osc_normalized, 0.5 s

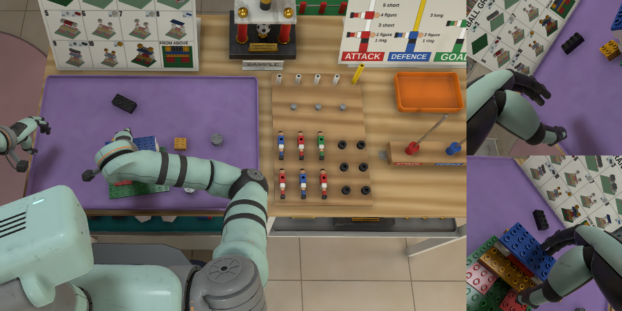R 397 25 923, -6 0 -100, 99 15 -6, 64, tips 13 1 104, 20 78 105, 6 78 105. L 431 250 923, 0 0 -100, -96 29 0, 43, tips 12 -11 104, 20 -67 105, 5 -67 105. Base. Camera 19 -237 1949, 35 0 -94, 1 -100 0

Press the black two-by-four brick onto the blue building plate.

[0.115, -0.292, 0.053, -0.003, -0.013, -0.066, -0.20, -0.005, 0.054, 0.000, 0.001, -0.058, 0.000, 0.000, -0.062, 0.001, 0.212, -0.235, -0.088, -0.004, 0.005, -0.070, -0.09, 0.000, 0.000, 0.000, 0.000, 0.000, 0.000, 0.000, -0.007, 0.000, 0.000, 0.000, 0.000]
